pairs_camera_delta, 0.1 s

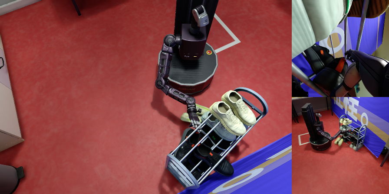R 312 218 1328, -18 98 2, 22 6 -97, 81, tips 13 -31 89, 18 110 89, 3 111 91, -10 111 88, -26 106 69. Base. Camera 1743, -7 -42 -90

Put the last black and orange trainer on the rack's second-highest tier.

position x=-2 y=+7 z=-1 thumb thumb_x=+0 thumb_y=+0 thumb_z=+0 index index_x=+0 index_y=+0 index_z=+0 middle middle_x=+0 middle_y=+0 middle_z=+0 ring ring_x=+0 ring_y=+0 ring_z=+0 little little_x=+0 little_y=+0 little_z=+0 | base forward=+0 left=+0 turn_left=+0.0
